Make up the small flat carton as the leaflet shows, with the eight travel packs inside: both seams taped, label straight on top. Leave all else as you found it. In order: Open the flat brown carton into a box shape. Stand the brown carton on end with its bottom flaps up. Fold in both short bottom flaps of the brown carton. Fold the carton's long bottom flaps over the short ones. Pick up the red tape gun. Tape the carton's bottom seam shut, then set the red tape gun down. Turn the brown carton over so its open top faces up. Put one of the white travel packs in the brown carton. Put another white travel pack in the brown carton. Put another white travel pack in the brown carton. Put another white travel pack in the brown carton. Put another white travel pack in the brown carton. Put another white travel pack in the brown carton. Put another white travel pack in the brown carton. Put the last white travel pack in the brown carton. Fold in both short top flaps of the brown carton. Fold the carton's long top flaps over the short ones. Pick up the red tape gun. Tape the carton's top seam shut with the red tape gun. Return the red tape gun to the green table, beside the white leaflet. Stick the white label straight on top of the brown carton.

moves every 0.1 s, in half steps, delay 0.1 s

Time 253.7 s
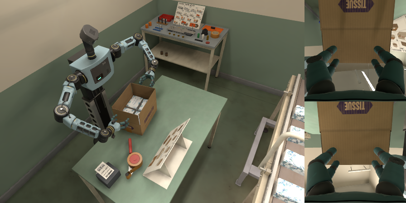C546 R431781477537534586408500540085t519449631i519550631m481551631r481450631e343733453 L470781567462535414591500460084t519551631i519450631m481450631r481551631e454730673

R524488556470500512500 L472486444529500487500
R519490552463500516500e508462497 L475488450536500482500
R517492546458500517500 L477492455541498480500
R517496546455502518500m500499500 L479496456544498479500r500499500
R518500545455502520500 L479500456544500479500
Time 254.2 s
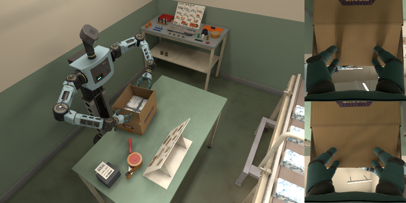C546 R435780487533553578408500539085t519449631i519550631m481551631r481450631e344728453 L466780558465553423591500459084t519551631i519450631m481450631r481552631e458729669

R518504545455502520500e523472502 L481504457544500479500r500498500e555464429
R516508544455502520500e550450507 L481508457546500478500
R517512542455502520500 L482514460546500478500r500497500
R516516539453502519500m500498500 L483518463546500478500
R515522538453502519500 L484522465546502478500
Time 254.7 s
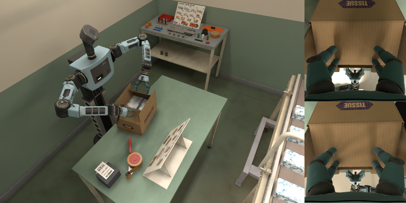C546 R439782495523580556408499540085t519449631i519550631m481552631r481450631e354717454 L462782549476580445592500460084t519551631i519450631m481450631r481552631e470720652

R514528536454500517500m500497501 L484528465545502480500
R514536536455500518500r500499499 L484536465544502479500r500497501
R514550536461500516500m500496501 L482550464540500482500
R516564537463502516500 L482564464535500484500
R514574536467502513500 L481574466534500485500
